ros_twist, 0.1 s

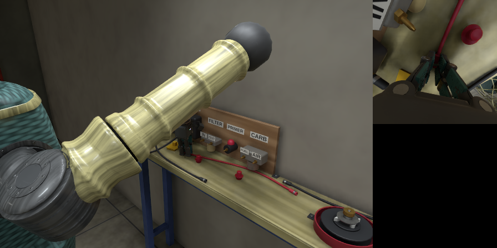R 764 -55 20, 14 2 -99, -97 -18 -14, 12. Camera -135 -634 565, 79 50 -36, 53 -85 -2

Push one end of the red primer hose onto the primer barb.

twist: {linear: {x: -0.034, y: 0.033, z: 0.000}, angular: {x: 0.01, y: 0.02, z: -0.01}}
gripper: {position: 0.009}
